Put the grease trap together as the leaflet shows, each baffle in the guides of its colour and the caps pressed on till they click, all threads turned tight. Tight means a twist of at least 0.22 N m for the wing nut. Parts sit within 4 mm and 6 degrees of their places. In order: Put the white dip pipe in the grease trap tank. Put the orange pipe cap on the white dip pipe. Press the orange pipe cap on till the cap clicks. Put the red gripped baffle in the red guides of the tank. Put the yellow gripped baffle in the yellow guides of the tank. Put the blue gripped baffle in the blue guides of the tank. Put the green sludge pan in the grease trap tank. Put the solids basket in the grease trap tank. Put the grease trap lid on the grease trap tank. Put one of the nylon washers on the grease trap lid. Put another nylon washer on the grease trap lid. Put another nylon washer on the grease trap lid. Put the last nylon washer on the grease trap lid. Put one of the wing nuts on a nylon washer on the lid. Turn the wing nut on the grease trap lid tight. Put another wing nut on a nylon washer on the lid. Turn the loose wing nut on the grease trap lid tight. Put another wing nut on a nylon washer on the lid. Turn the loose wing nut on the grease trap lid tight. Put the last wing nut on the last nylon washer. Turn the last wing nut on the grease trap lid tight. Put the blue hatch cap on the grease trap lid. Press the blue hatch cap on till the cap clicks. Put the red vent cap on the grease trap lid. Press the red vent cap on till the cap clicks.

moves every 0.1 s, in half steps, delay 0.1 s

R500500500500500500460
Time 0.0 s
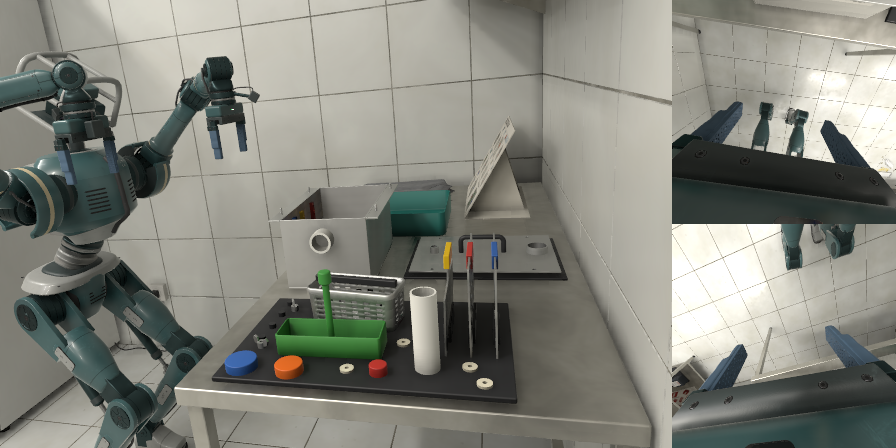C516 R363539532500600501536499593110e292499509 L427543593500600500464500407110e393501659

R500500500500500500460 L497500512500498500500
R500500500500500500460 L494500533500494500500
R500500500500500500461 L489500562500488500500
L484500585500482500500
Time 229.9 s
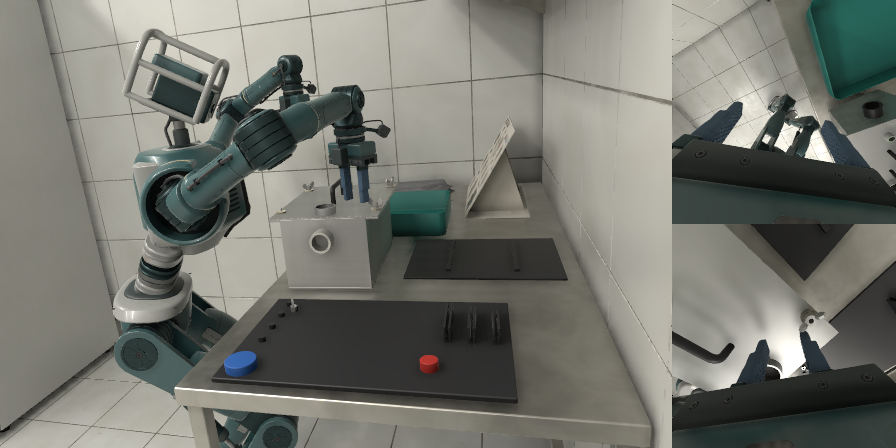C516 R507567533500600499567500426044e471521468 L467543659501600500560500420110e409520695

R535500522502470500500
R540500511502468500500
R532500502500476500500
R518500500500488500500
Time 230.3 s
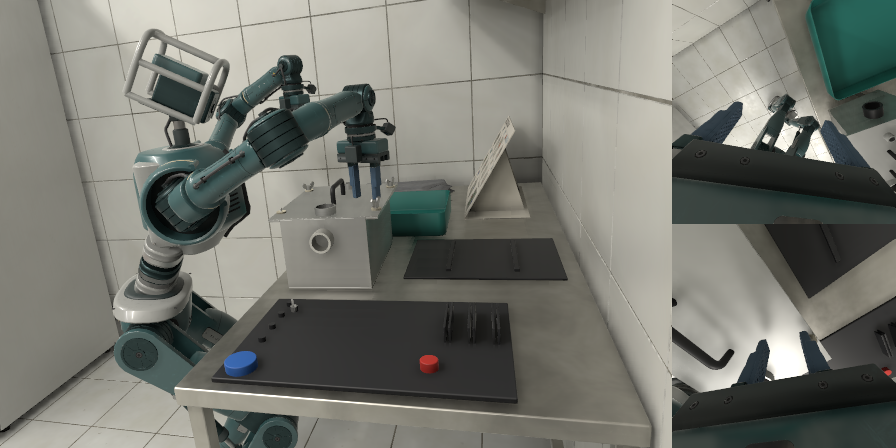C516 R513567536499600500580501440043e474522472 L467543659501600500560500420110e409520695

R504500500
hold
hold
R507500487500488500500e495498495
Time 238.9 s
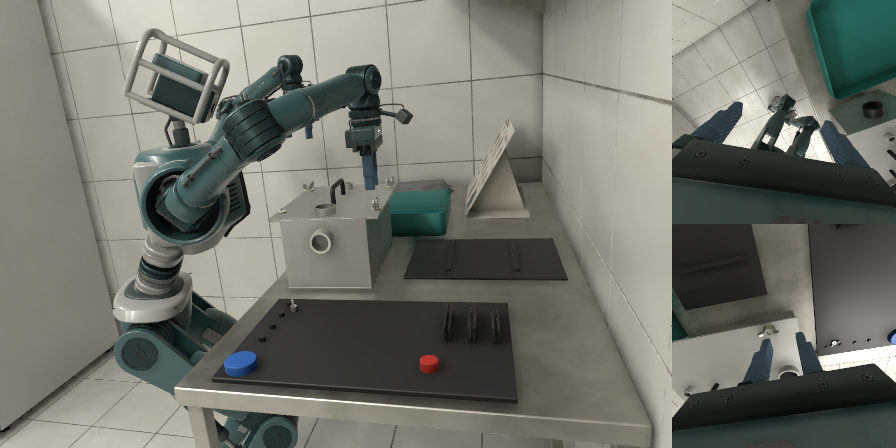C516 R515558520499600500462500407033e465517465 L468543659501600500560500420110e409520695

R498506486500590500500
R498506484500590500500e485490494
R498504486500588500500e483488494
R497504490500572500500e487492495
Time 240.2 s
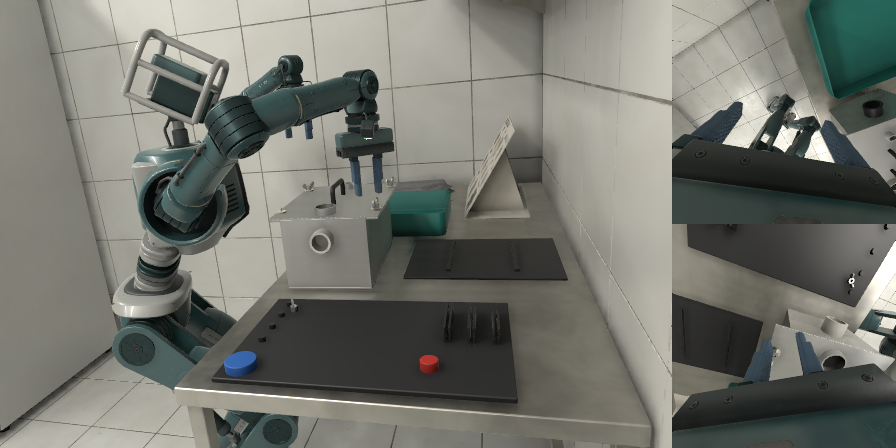C516 R511560514499600500404499473033e457515462 L468543658500600500559500419110e410520695

B454515438
B454515438
B459513445
B470509460
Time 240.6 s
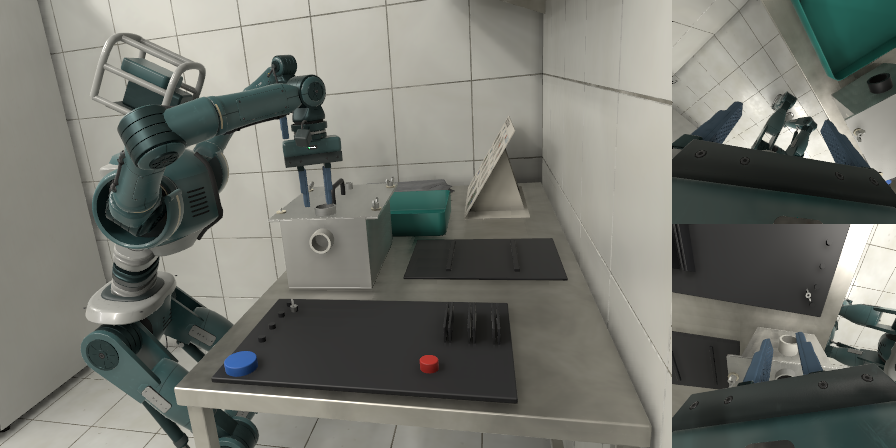C516 R479560498499600500400499491033e412515457 L462543648500600500543500410110e413520695

B485505479
hold
hold
hold
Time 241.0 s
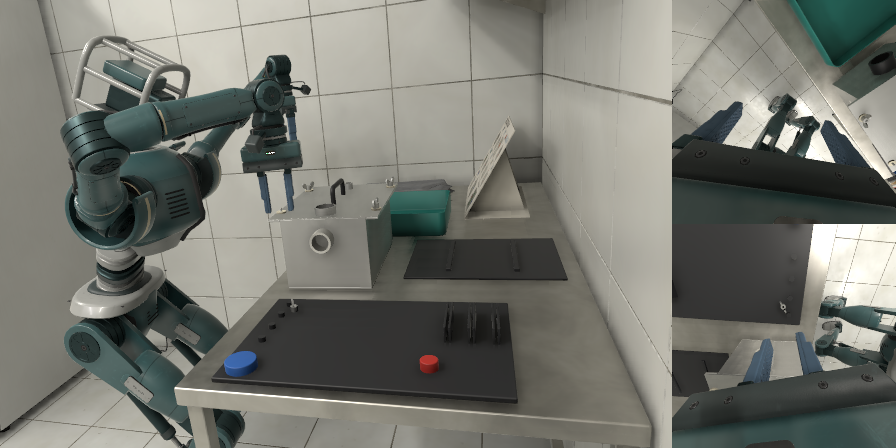C516 R469560495500600500400500497033e404515458 L461543646501600500538500407110e414520695

hold
hold
hold
R500524500
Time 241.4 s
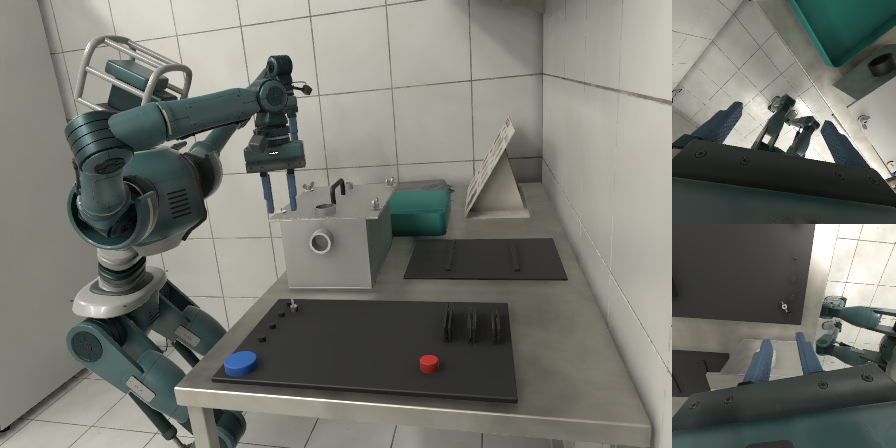C516 R469560495499600500400499497033e405515458 L461543646501600500538500407110e414520695

R498552500
R498586498
R498606498
R498618498
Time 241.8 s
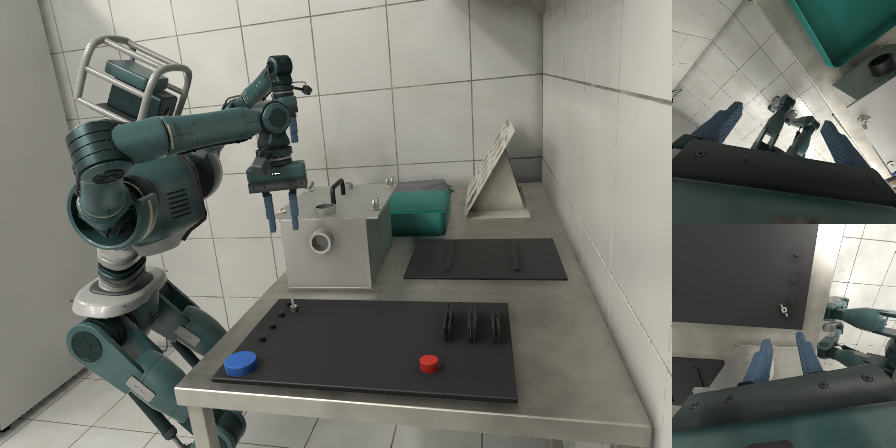C516 R469573495499600500400499497033e405518456 L461543646501600500538500407110e414520695

R498614498
R498594500
R500568500e509532491
R500542500e507526493
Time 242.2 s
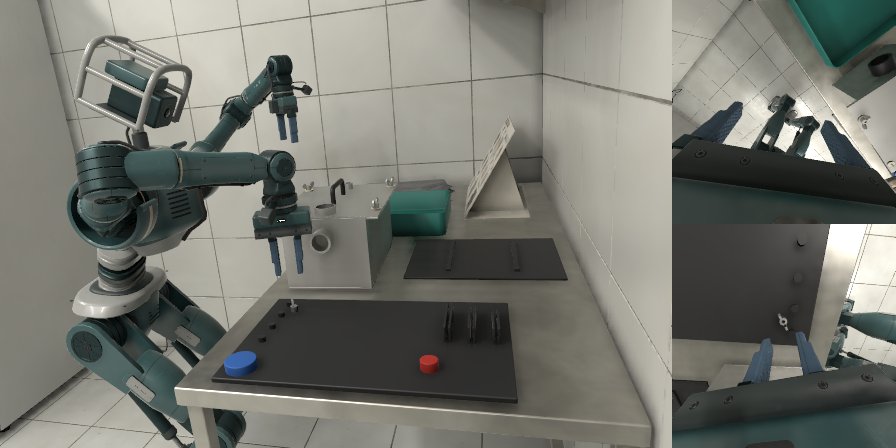C516 R468596495499600500400499497033e408528452 L461543646501600500538500407110e414520695

R500524498
R500508500
hold
R500500500
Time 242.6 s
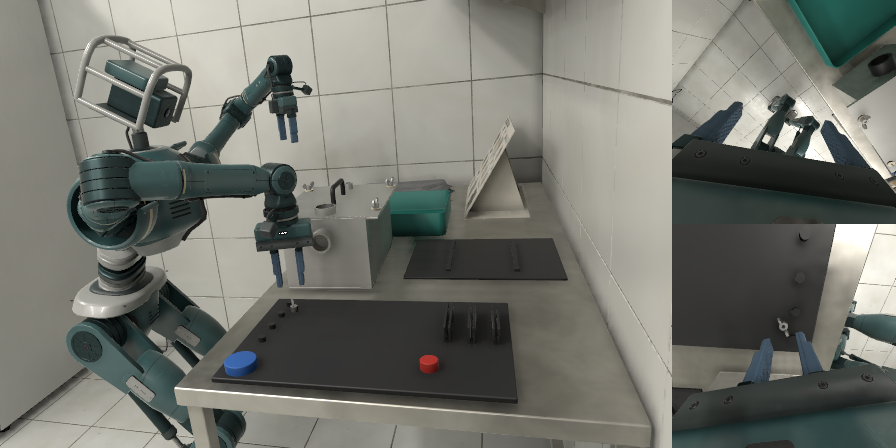C516 R468599494499600500400499497033e408530451 L461543646501600500538500407110e414520695

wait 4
R502500500
hold
hold
hold
R500520500500502500500
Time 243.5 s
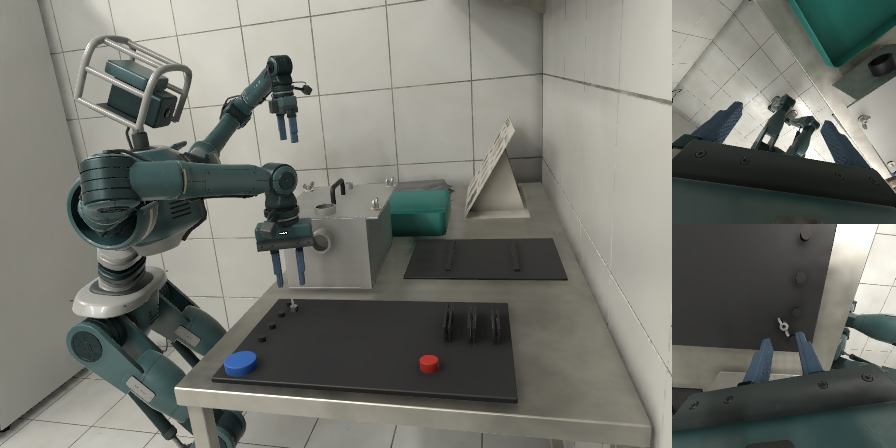C516 R468599494499600500400499497033e408530452 L461543646501600500538500407110e414520695

R500542500
R500554498
R500550498
R500540500
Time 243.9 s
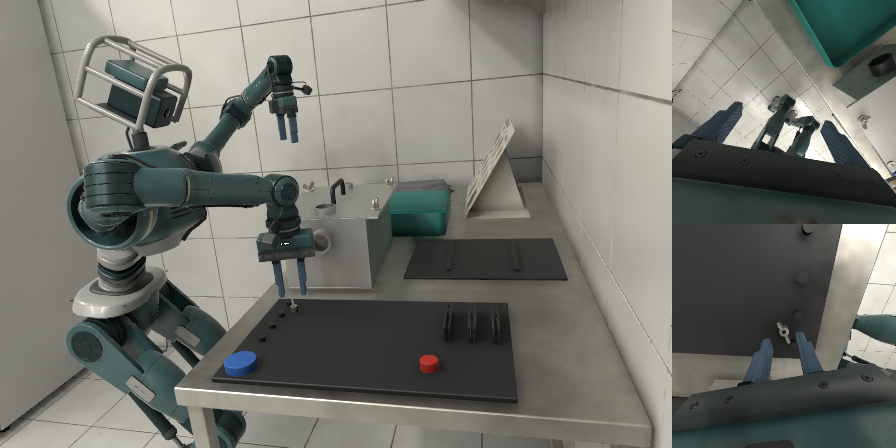C516 R468606494499600500400499498033e410533451 L461543646501600500538500407110e414520695

R500530500
R500516500
hold
hold
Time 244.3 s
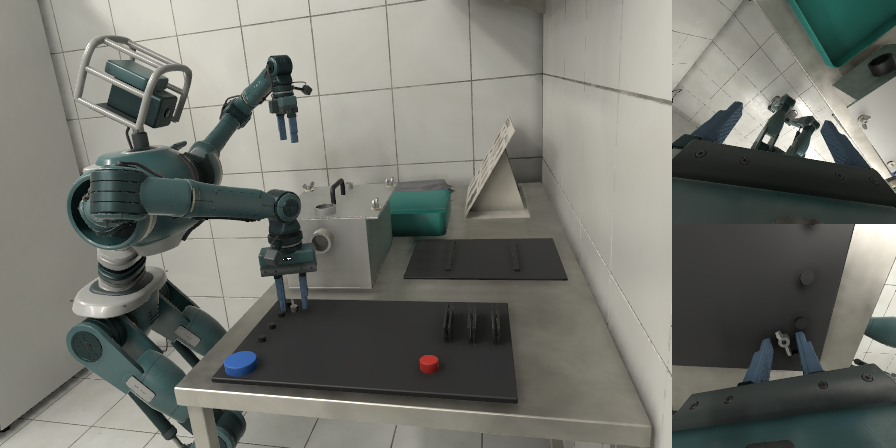C516 R468613494499600500400499498033e411535451 L461543646501600500538500407110e414520695

R500498500500500500467
hold
R502500500
hold
